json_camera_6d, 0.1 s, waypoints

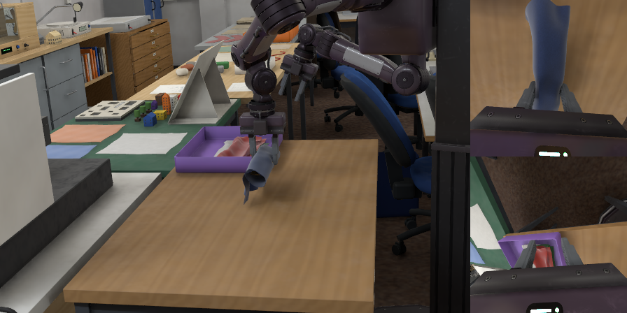R 179 -205 2268, -30 89 34, 89 39 -24, 47. L 77 8 1775, 6 96 29, 98 0 -22, 43. Base. Camera 618, -7 -95 -29
{"right": {"position": [0.179, -0.205, 2.268], "rotation": [0.347, -0.231, 0.909, 0.887, 0.395, -0.239], "gripper": 0.047}, "left": {"position": [0.077, 0.008, 1.775], "rotation": [0.210, -0.294, 0.932, 0.976, 0.001, -0.219], "gripper": 0.043}, "base": [0.000, 0.000, 0.000]}

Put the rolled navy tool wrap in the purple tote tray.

{"right": {"position": [0.179, -0.205, 2.267], "rotation": [0.345, -0.240, 0.907, 0.891, 0.386, -0.236], "gripper": 0.047}, "left": {"position": [0.075, -0.007, 1.774], "rotation": [0.207, -0.299, 0.932, 0.976, 0.003, -0.216], "gripper": 0.040}, "base": [0.000, 0.000, 0.000]}
